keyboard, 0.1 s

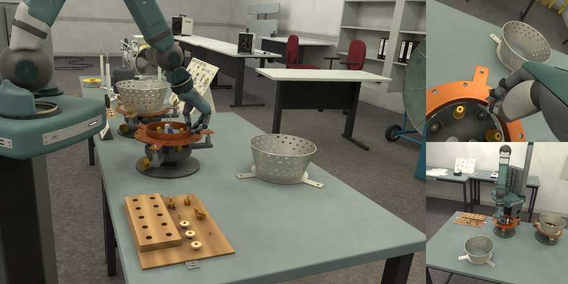R -48 338 1102, -23 95 23, 97 23 2, 0, tips 15 40 124, 23 50 125, 6 51 124. Base. Camera 459, 2 32 95, 100 -5 0

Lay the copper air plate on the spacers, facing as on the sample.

> f2
